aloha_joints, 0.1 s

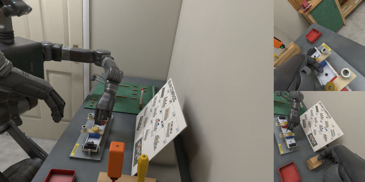R joints 109 57 -69 72 108 -92 -28, 519 -352 311, 0 0 -100, 64 77 0, 64, tips 14 7 124, 21 86 126, 4 87 126, -13 87 122, -27 89 109. L joints 91 27 -87 83 108 -59 -35, 512 10 75, -1 0 -100, -9 100 0, 30, tips 13 -26 124, 24 -71 125, 6 -71 125, -10 -40 66, -21 -39 60. Torso joints 263. Base. Camera 846 -651 593, -23 87 -43, 94 31 11
[1.585, 0.474, -1.522, 1.445, 1.876, -1.037, -0.608, 0.31, 0.013, -0.026, 0.124, 0.024, -0.071, 0.125, 0.006, -0.071, 0.125, -0.010, -0.040, 0.066, -0.021, -0.039, 0.060, 1.896, 0.997, -1.203, 1.255, 1.876, -1.612, -0.495, 0.67, 0.014, 0.007, 0.124, 0.021, 0.086, 0.126, 0.004, 0.087, 0.126, -0.013, 0.087, 0.122, -0.027, 0.089, 0.109, 0.263, 0.000, 0.000, 0.000]

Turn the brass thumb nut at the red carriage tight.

[1.588, 0.465, -1.531, 1.453, 1.872, -1.025, -0.591, 0.29, 0.017, -0.029, 0.123, 0.024, -0.071, 0.126, 0.007, -0.071, 0.126, -0.010, -0.040, 0.065, -0.022, -0.039, 0.059, 1.895, 0.997, -1.203, 1.257, 1.876, -1.611, -0.494, 0.67, 0.015, 0.007, 0.124, 0.021, 0.086, 0.126, 0.004, 0.087, 0.125, -0.013, 0.087, 0.121, -0.027, 0.089, 0.109, 0.264, 0.000, 0.000, 0.000]
